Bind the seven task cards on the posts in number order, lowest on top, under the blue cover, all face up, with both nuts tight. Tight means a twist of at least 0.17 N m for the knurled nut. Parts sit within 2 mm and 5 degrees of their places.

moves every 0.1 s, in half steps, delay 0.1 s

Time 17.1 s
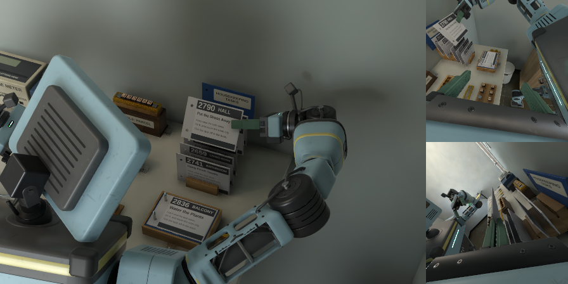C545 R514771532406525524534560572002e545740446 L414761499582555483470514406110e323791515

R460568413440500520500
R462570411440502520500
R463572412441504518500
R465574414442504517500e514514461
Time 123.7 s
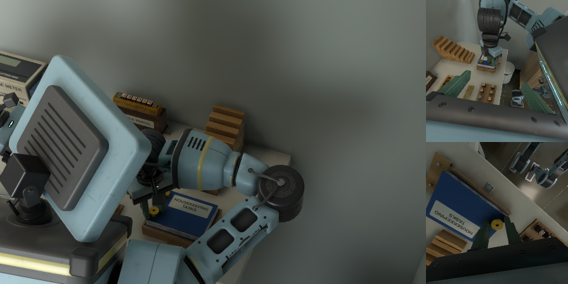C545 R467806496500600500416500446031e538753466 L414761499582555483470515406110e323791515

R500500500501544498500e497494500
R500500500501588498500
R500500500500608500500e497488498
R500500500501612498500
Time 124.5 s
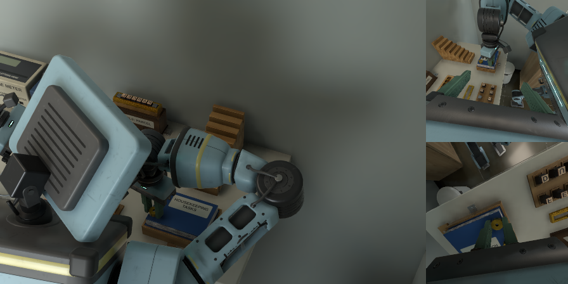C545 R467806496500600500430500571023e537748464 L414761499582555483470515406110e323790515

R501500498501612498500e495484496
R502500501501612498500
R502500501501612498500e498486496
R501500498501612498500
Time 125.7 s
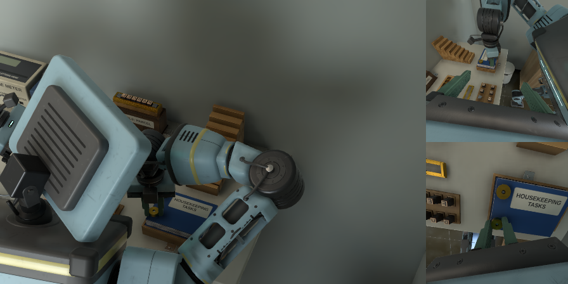C545 R467806495499600500600501492022e535736461 L414761499582555483470515406110e323790515

R501500498501610496500
R503500500500610497500e486476495
R501500498500612497500
R501500498500612497500e486476495
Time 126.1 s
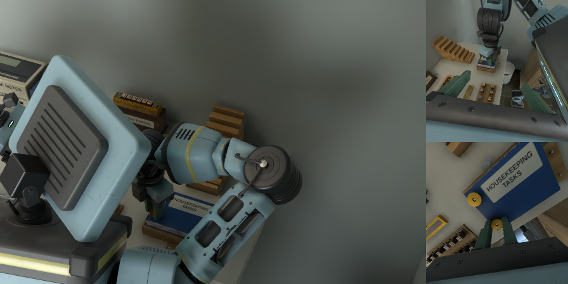C545 R467806496499600500561501421022e533731459 L414761499582555483470515406110e323790515

R501500498500612497500
R503500500500604497500e485474494
R503500500500566497500
hold
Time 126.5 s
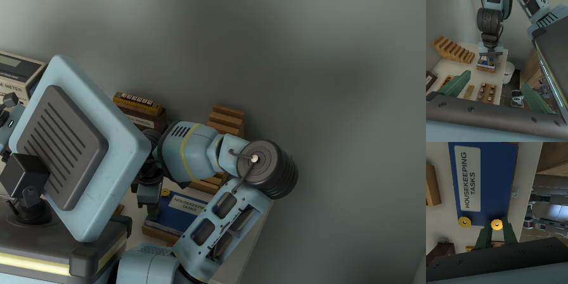C545 R467806496500600500488500401022e529725458 L414761499582555483470515406110e323790515

hold
hold
R501500498500450500510
R501500498499402502509e516528509
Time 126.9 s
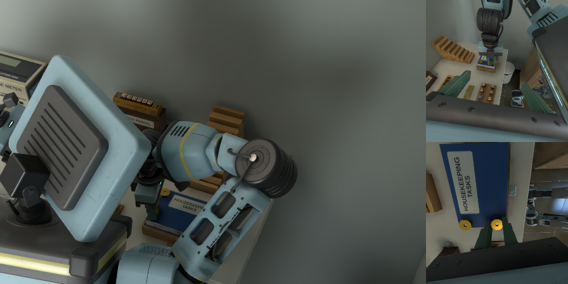C545 R467806496500600500497500400023e529725458 L414761499582555483470515406110e323790515

R501500498499384502500
R500500503500384500500e514530511
R499500502500384500500
R500500500499384502500
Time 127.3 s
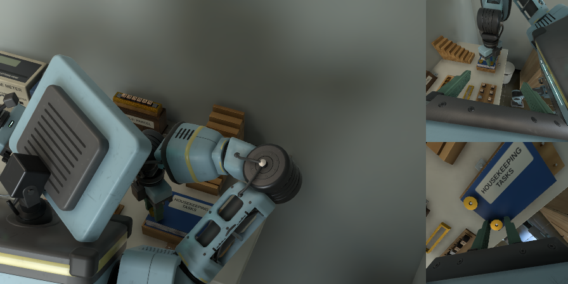C545 R467806495500600500567500426031e532730459 L414761499582555483470515406110e323790515

R500500500499384502500e511528508
R500500500499384502500
R500500500499384502500
R500500500500386500500e507524508
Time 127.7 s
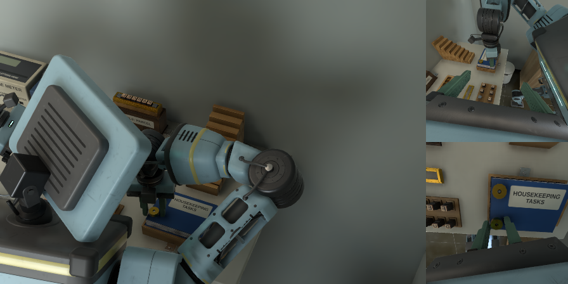C545 R467806495500600500600500504031e534736461 L414761499582555483470514406110e323790515

R500500500499386502500
R500500500499384502500
R500500500499384502500e505520506
R500500500499384502500
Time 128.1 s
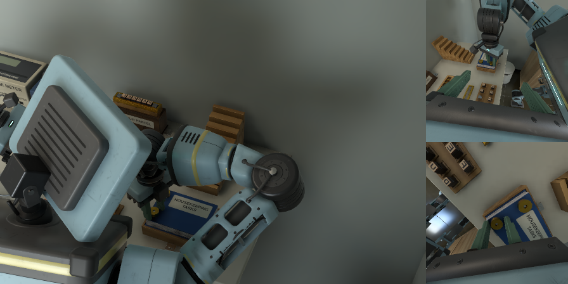C545 R467806495500600500561500579031e536740462 L414761499582555483470515406110e323790515

R500500500499386502500e505522506
R500500500499384502500
R500502500499384502500e504520505
R499500502500392500500
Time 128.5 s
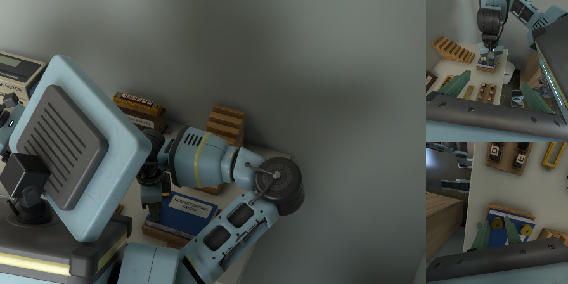C545 R467806495500600500479500598031e537745463 L414761499582555483470515406110e323790515

R500500500500434500500
R500498500500484500482
R500500500500540500500e500500500
R500500500500586500500
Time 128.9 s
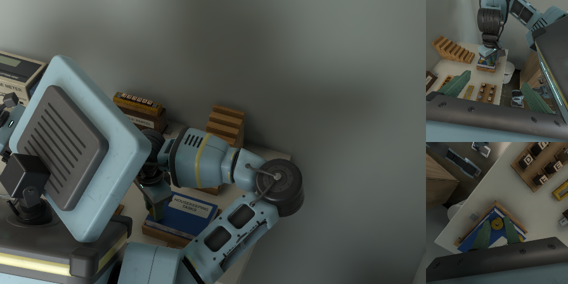C545 R467806496500600500453500588024e537746464 L414761499582555483470515406110e323790515

R500502500501604498500e498484496
R500502500501606498500
R500500500501606498500e498486496
R500502500501606498500
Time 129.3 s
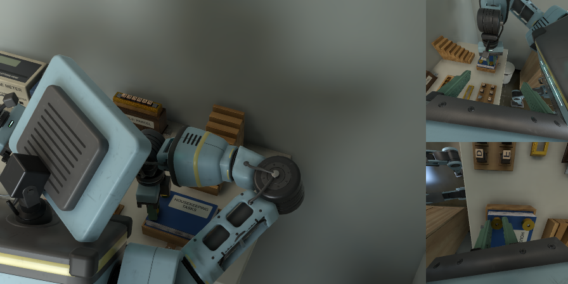C545 R467806495500600500530500595023e536743463 L414761499582555483470515406110e323790515

R500502500501606498500e496484495
R500502500501608498500
R500502500501608498500e494482495
R500502500502606497500
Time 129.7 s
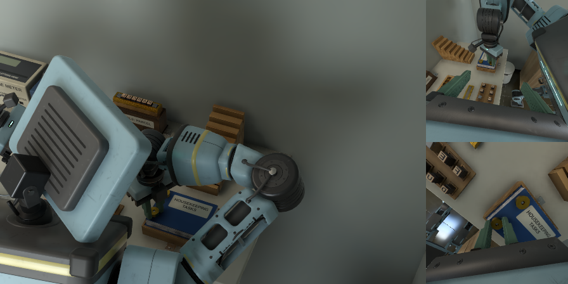C545 R467806495499600500585501553023e536740462 L414761499582555483470515406110e323791515

R502502501502606497500e494480495
R502500501501606498500
R502500501500606497500e491478496
R502500501500606497500
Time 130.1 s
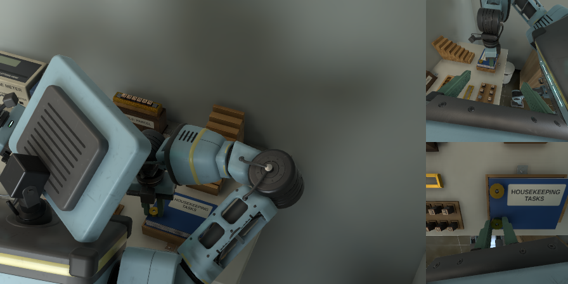C545 R467806495499600500597501476023e534736460 L414761499582555483470515406110e323790515

R502502501500606497500e488478496
R503502500500600497500
R503500500500562497500
R503500500500522497500
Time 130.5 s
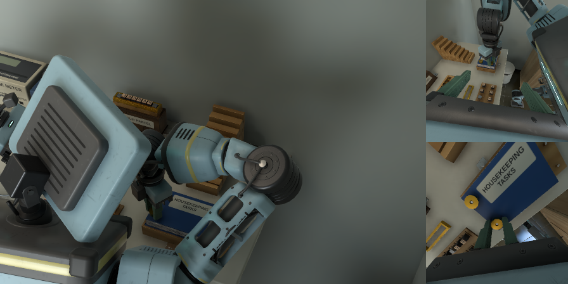C545 R467806496499600500554501416023e532730459 L414761499582555483470515406110e323791515

hold
hold
R503500500500500497513
hold
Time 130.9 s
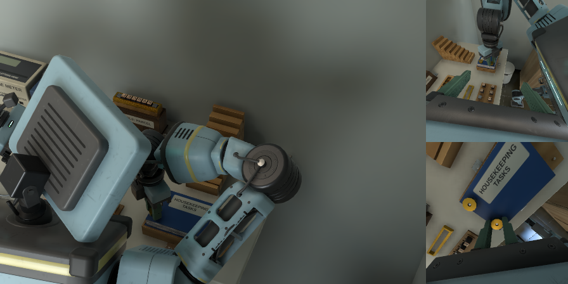C545 R467806496499600500552501415024e532730459 L414761499582555483470515406110e323790515

hold
hold
R498496499
R498476499e505498494
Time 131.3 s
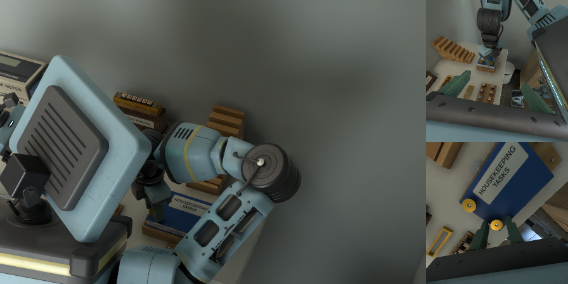C545 R467806495500600500552500415036e531729459 L414761499582555483470515406110e323790515

R503454500500498503500
R516440495507484510500
R532438487514468515500
R546450482519456522500
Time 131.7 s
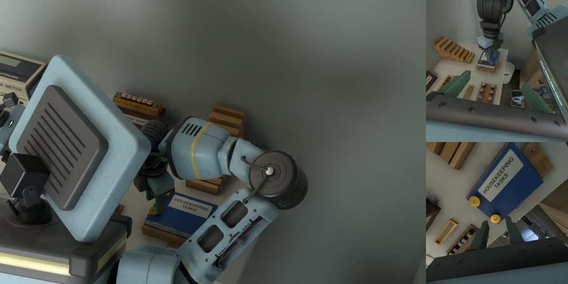C545 R469796495495600504559506419036e535729454 L414761499582555483470514406110e323791515

R550462480521448526500
R553468480521446526500
R550470480522448524500
R544474481520454523500
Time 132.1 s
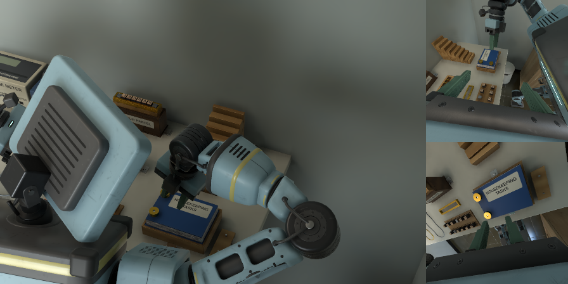C545 R481787490474596514581529449036e550741433 L414761499582555483470515406110e323791515

R535478484516464519500
R520488490507478510500
R507496498
hold
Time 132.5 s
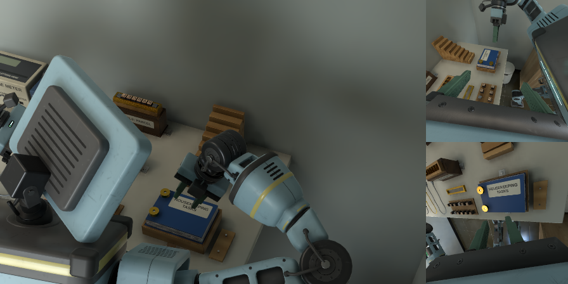C545 R488783487460590516586542472036e556753421 L414761499582555483470515406110e323791515

hold
hold
hold
hold
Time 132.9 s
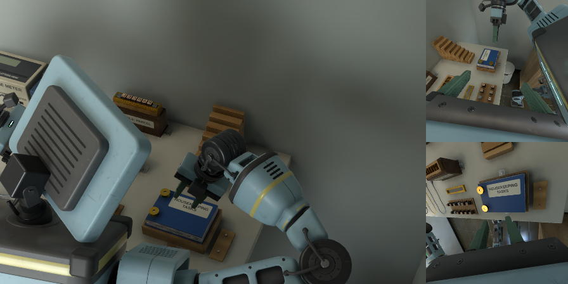C545 R487783487461591515586542471036e556753421 L414761499582555483470515406110e323790515

hold
hold
hold
hold
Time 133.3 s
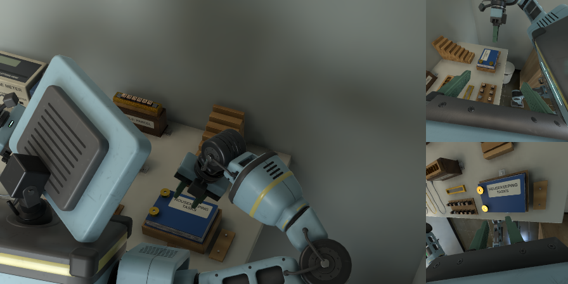C545 R487783487461591515586542471036e556752421 L414761499582555483470515406110e323790515

done
